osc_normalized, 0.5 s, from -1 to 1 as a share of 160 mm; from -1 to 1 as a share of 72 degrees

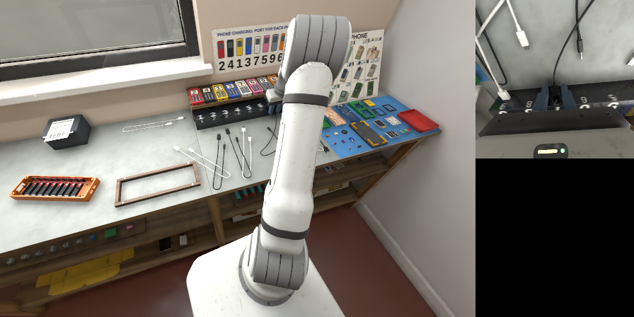R 594 -314 38, 26 -3 -96, 10 99 0, 25. Base. Camera -6 120 572, 59 -25 -77, -39 -92 0

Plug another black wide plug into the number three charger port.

[-0.050, 0.298, 0.203, 0.000, 0.000, 0.000, 0.55, 0.000, 0.000, 0.000]
